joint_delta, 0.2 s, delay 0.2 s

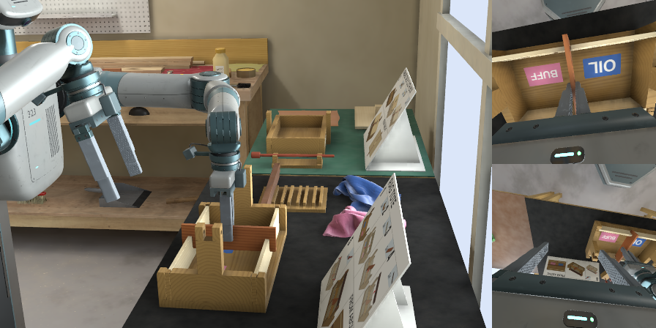R joints 115 75 -78 127 -77 103 -126, 461 -401 1145, 31 0 -95, 0 100 0, 128. L joints 89 4 -91 84 89 -89 79, 594 -93 905, 0 0 -100, 2 100 0, 8. Torso joints 666. Base. Camera 865 -1544 1559, -14 94 -31, 99 14 -3

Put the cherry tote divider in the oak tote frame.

L476501491498480518498492 B500500500
